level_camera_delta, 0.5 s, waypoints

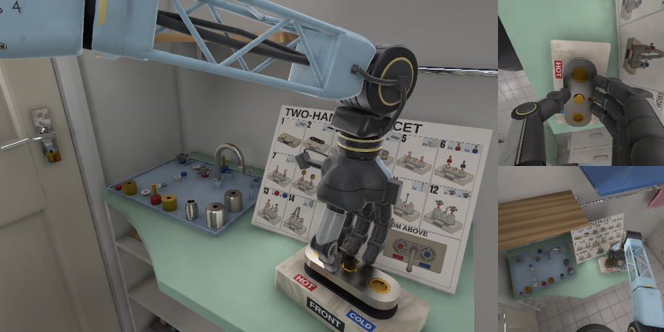R 151 330 399, 0 100 1, 74 -1 67, 36, tips 0 -31 176, 30 29 178, 0 29 179, -30 29 178. Camera 1250, 0 40 92, 100 1 0

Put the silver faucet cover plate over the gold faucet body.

R500512500500500500485t500531487i500483495m500483494r500483495
